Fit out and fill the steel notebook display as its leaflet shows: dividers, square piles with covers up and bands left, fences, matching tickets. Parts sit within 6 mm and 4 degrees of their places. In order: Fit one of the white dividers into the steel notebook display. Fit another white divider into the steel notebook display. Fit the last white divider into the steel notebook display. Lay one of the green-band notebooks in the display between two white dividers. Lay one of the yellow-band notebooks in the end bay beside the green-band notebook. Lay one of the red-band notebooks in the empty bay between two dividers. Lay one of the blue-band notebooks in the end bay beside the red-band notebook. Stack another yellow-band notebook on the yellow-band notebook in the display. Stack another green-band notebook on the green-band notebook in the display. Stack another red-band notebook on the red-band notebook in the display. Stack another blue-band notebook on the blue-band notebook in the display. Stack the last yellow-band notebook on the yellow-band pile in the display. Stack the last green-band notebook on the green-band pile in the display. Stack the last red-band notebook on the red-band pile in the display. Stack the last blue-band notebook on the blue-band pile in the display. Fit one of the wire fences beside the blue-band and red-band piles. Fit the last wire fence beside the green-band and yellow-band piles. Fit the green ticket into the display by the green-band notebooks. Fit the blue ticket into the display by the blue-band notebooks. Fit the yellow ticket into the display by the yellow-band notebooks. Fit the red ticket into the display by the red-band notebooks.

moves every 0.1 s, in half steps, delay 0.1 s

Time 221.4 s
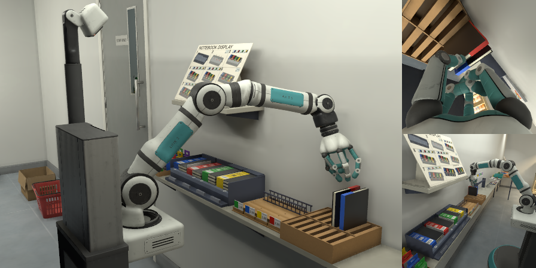C511 R621601594529592475549463421039t500476647i485504616m517523646r483523646l520508590e505532582

hold
R500504500
R499518498498502501500
R499530498
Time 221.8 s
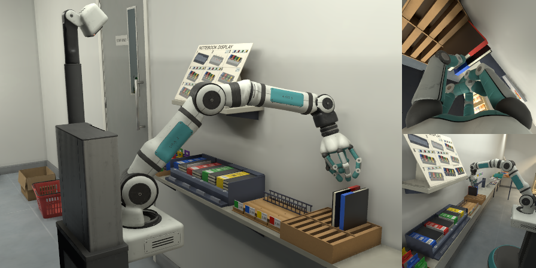C511 R621601594529592475548463421039t500476647i485504616m517523646r483523646l520508590e505532582

R500532500
R498530499
R498528499
R498528499
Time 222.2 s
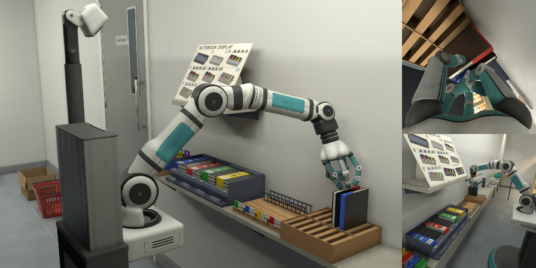C511 R621608594529592474548462421039t500476647i485504616m517523646r483523646l520508590e506533583

R498528499
R498524499
hold
hold
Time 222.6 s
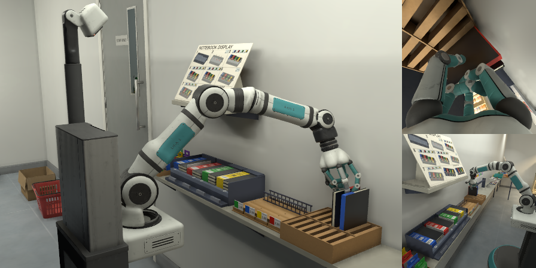C511 R621615594529592474548462421039t500476647i485504616m517523646r483523646l520508590e507534583

R499498498r500500501
hold
Rt500509502m496494501
Rt500517495m494492498
Rt500519493m492489495r504494501
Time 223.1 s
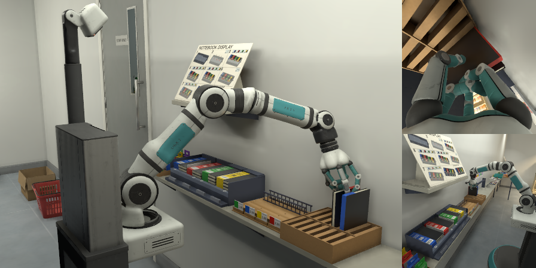C511 R621615594529592474548462421037t500477647i485504616m516523647r483523647l520508590e507534583

Rt500522488m491488493
Rt500519489m492488492
Rm493487492
R498496499499500498500t500514490m494485491
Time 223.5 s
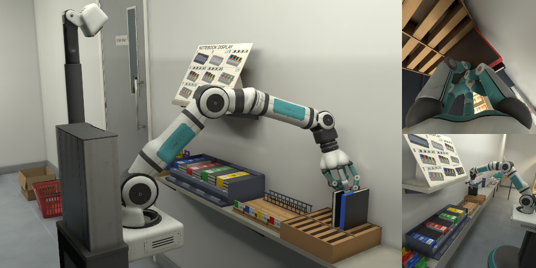C511 R621615594528592474548462421020t500493644i485504616m511519646r486520649l520508590e507535583

Rt500514490
Rm495484492
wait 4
R496496499
hold
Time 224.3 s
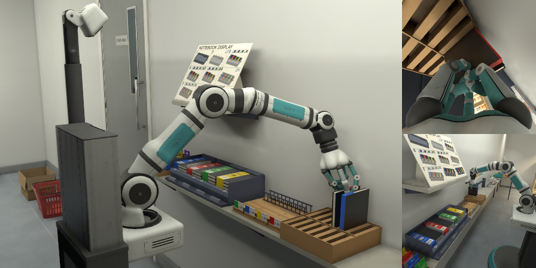C511 R621615594529592474548462421020t500493644i485504616m511520645r486520649l520508590e507534583

hold
hold
R498466501
R498436501
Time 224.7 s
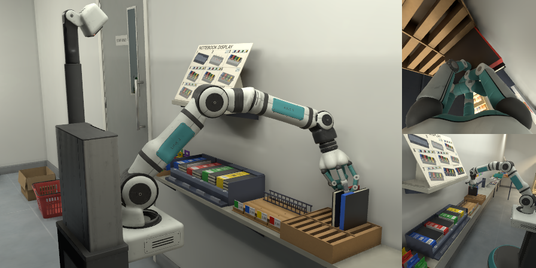C511 R621615594529592473548462421020t500494644i485504616m511520646r486520649l520508590e507534583

R498420499
R496424499
R489434505497496497500
R478448517492492494500
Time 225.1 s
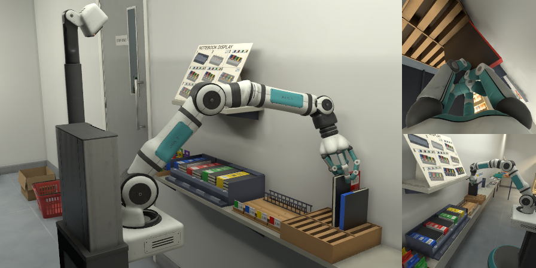C511 R620600594529592474548462421020t500493644i485504616m511519645r486520649l520508590e504532583

R451470541485486492500
R427488564479480491500
R411496581479476491500
R407498589481474491500
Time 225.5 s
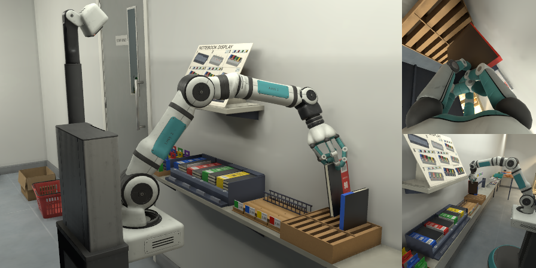C511 R611593603537587468553452431019t500493644i485504616m511518645r487521649l520508590e494525585

R407500591481474491500
R409500590483474490500
R409502590484472488500
R408502588486470487500
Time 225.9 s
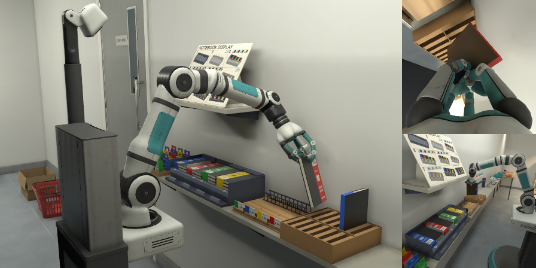C511 R591593623551579465561438450019t500494644i485504616m511518645r487521649l520508590e479519588

R407502589490468486500
R406500587491464484500
R407500584493462483500
R409500584496462485500
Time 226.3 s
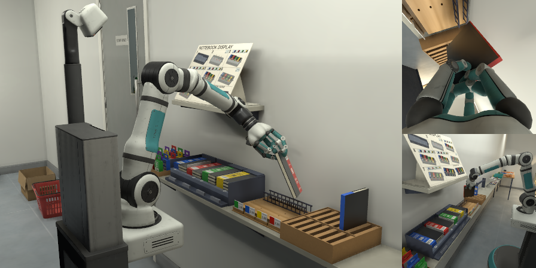C511 R571594644567568472563427473019t500494644i485504616m511519645r487521649l520508590e467515588

R410498586498464486500
R410496588498462486500
R413494589501462487500
R417492590503464489500
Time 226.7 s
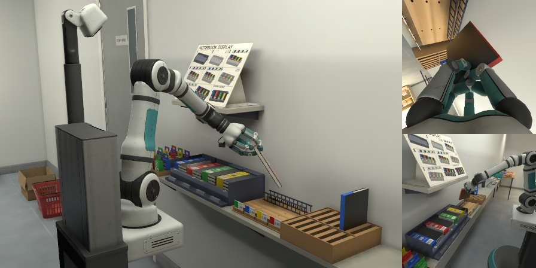C511 R551594664580559492559419493020t500493644i485504616m511519645r487521649l520508590e459514586

R420492593504468491500
R423494596502468493500
R426496600502470493500
R428496599505472495500
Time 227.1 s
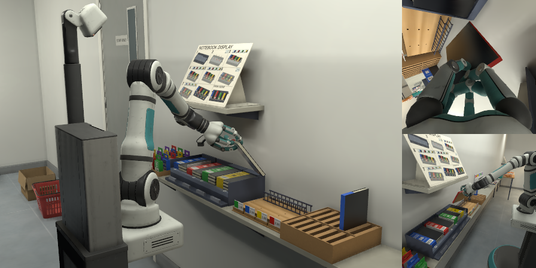C511 R533593686583553514553415506020t500493644i485504616m511519645r487521649l520508590e456514589

R431500601503474497500
R431502602503474497500
R431506602503474497500
R431508601502474499500
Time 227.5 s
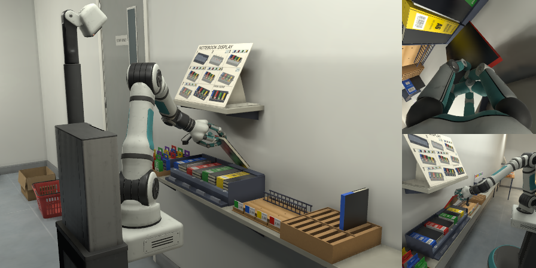C511 R519593707581551530549414513020t500494644i485504616m511519645r487521649l520508590e454517599

R430510599502474501500
R430510597502472501500
R437508586504476501500
R451508568504480501500
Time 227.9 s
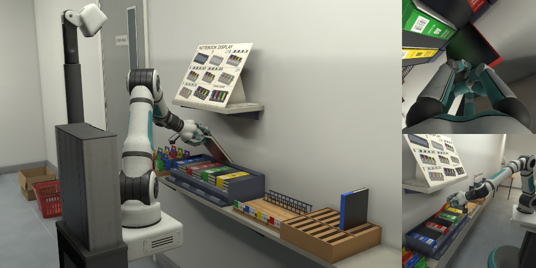C511 R501596733572550548545414523020t500494644i485504616m511519646r487521649l520508590e452522610

R473504539
hold
R501494498
R501494496502498499500
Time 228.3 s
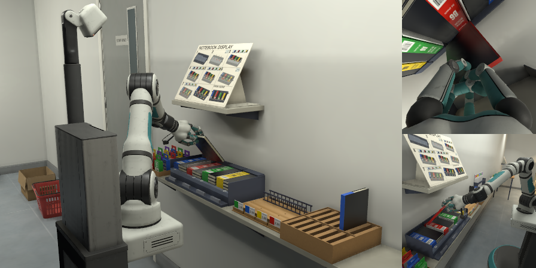C511 R494598744567550554543414526020t500493644i485504616m511519646r487521649l520508590e450525615

hold
hold
hold
hold
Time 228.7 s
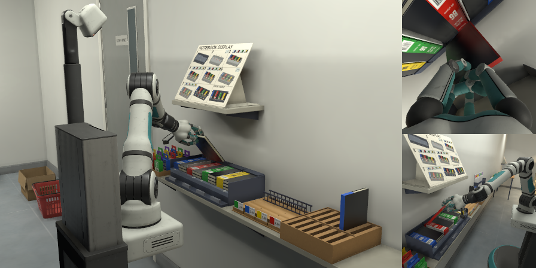C511 R494597743567550555543414526020t500493644i485504616m511519646r487521649l520508590e450525615

R501496496
hold
R501498496
hold
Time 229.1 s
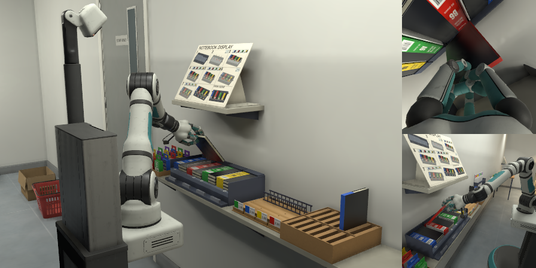C511 R494597743567550555543414526020t500494644i485504616m511519646r487521649l520508590e450525615

hold
hold
R500504500505510503500
R501514502510518506500
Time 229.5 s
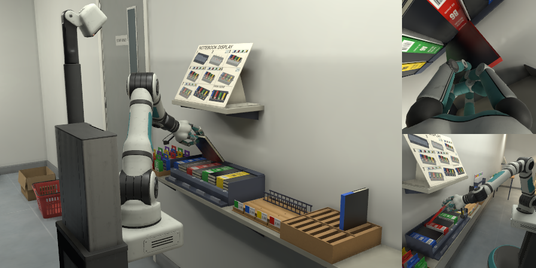C511 R495598743567550555544414525020t500494644i485504616m511519646r487521649l520508590e451525615

R498526501507514504500
R495532495
R484536486501500498500
R471536477503500495500
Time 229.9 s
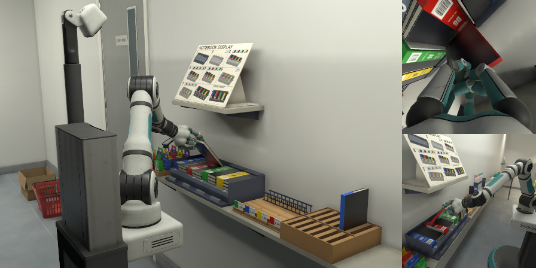C511 R494604743570550551548414518020t500493644i485504616m511519646r487521649l520508590e450528619

R468538476503500495500
R471542479503500495500
R474546480503500495500
R476548482503500497500
